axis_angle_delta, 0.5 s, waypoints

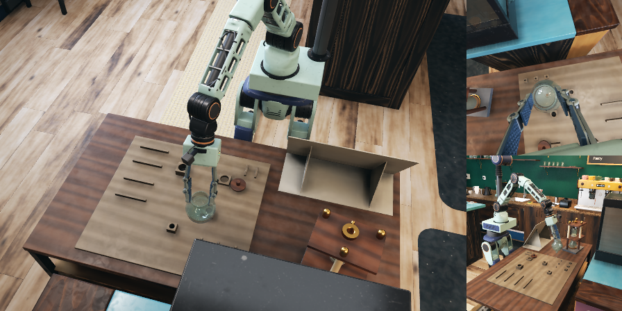R 669 -123 1068, 38 3 -93, 9 -100 0, 55. Base. Camera 1271 115 2060, -61 -14 -78, -25 97 1

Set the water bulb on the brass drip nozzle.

position: 1.0 15.9 10.7; rotation: 0.02 -0.02 1.00 8.0; gripper: 4.6
